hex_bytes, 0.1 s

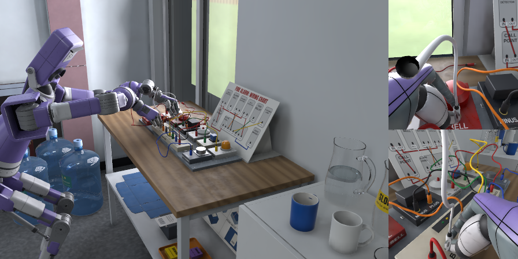R -178 694 1859, 38 86 35, 72 -4 -69, 0, tips 16 39 124, 16 58 125, 6 45 63, -10 43 56. L -100 688 1982, 32 85 -42, -80 1 -60, 0, tips 12 -38 124, 18 -57 126, 7 -45 63, -10 -43 56. Base. Camera 1552, 0 36 93, 100 -1 0

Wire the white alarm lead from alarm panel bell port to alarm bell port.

8027FF7FC800800800FFF800800800800800800800800800800800800800800800800800800FFF800800800800800800800800800800800800800800800
